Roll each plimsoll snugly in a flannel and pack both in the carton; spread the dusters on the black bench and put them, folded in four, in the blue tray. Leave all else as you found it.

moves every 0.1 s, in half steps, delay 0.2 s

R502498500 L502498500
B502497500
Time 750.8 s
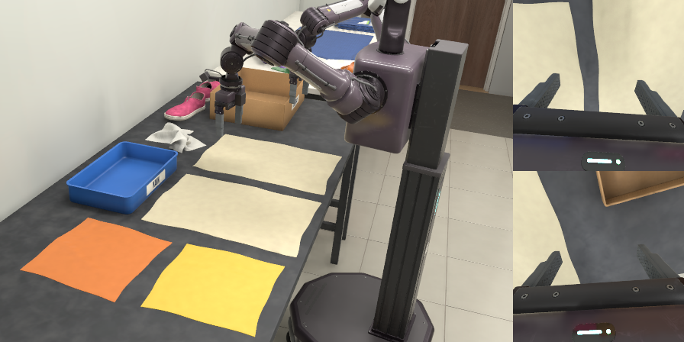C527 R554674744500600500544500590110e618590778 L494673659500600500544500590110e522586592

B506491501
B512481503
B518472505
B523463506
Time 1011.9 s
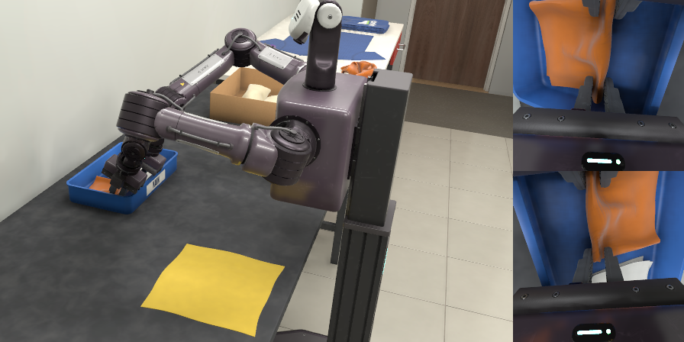C527 R423708625458591502413459528017e501610668 L416708603464591523587541473016e455610522

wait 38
R502496500 L504496499
R504492499 L506492497
R507486497 L507486497e503490504
R511480496 L512480498500500500503
R516472497e506482501 L514472497
R516466497500500500505e508478500 L515466495500500500505
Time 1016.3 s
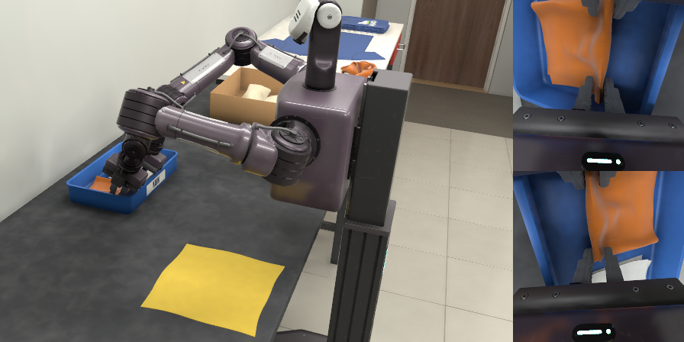C527 R424706624458591502413459528017e502609668 L417706603464591523587541473016e455609522

R517460495499500496500 L517460493497500496500
R522452496498500492508 L520454490497500493509
R526446497498500490500 L522446490496500491500
R528444497496500491514 L524442487496500491505
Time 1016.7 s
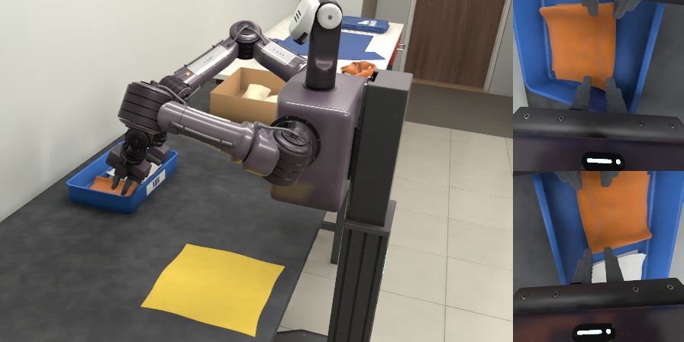C527 R427698624460592502412461528017e504605669 L420698601466592522588539472025e457604520

R533446500497500484500 L527446481493500485500
R540452505497502476519 L530452474488498480506e511472502
R544458508499502472500 L530456468485498476500e512472508
R549462513498502470503 L534460463485498474500e511476506
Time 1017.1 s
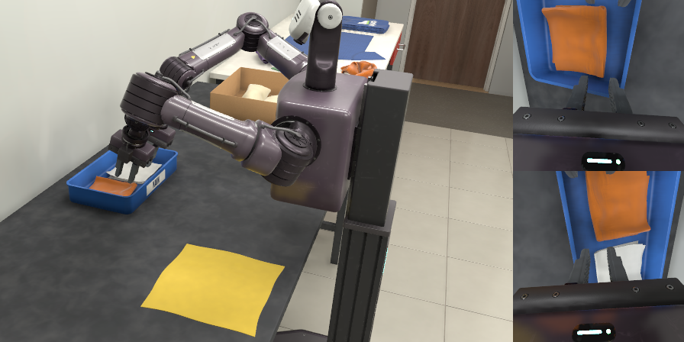C527 R434686624469595500409471529032e508599670 L425687598475595518591529471035e459599516

R543466514499502474500 L530468464488498478500
R535476512501500482500 L521476472491500483500
R522486506500500490500 L513488481494500491500
L507496493497500496503
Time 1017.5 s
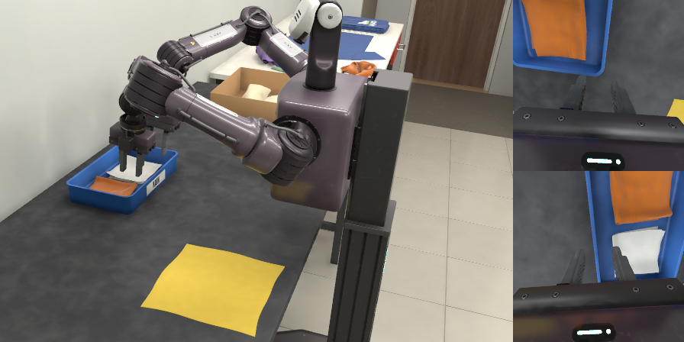C527 R443679626489599499405490530039e510594669 L432679590492599508595510470036e462593516

hold
hold
hold
L502498500
